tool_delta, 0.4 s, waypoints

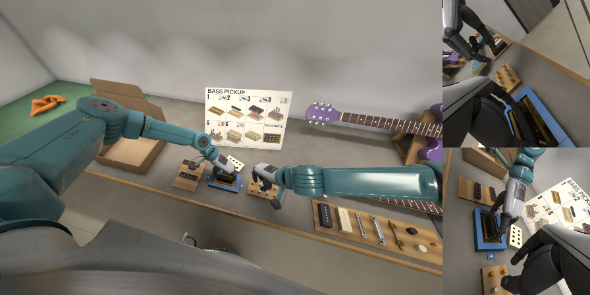R 144 521 253, 0 100 0, -49 0 87, 12, tips 15 28 124, 16 65 125, 6 44 74. L 16 592 319, -1 100 0, -96 -1 27, 44, tips 15 -6 124, 15 -87 125, 6 -45 62. Base. Head 16 50. Camera 1454, 0 77 64, 100 0 0

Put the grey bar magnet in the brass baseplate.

R499500500500500500501t500500500i499500500m500500500 L500500508501500500485t500491500i501509500m500500500 B500500500 E499500
